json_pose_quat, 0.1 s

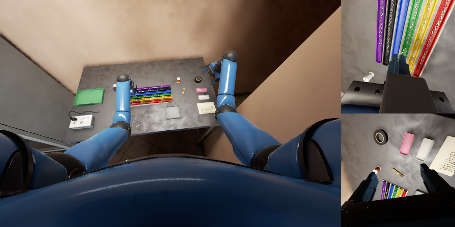R 696 -292 201, 29 21 -93, -82 -45 -35, 94. L 667 264 94, 31 3 -95, -95 -8 -31, 5. Camera 93 -2 847, 45 -2 -89, -4 -100 0
{"right": {"position": [0.696, -0.292, 0.201], "rotation": [0.165, -0.848, 0.499, -0.073], "gripper": 0.094}, "left": {"position": [0.667, 0.264, 0.094], "rotation": [0.115, -0.726, 0.670, -0.105], "gripper": 0.005}}

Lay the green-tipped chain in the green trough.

{"left": {"position": [0.663, 0.294, 0.062], "rotation": [0.122, -0.728, 0.668, -0.099], "gripper": 0.006}}
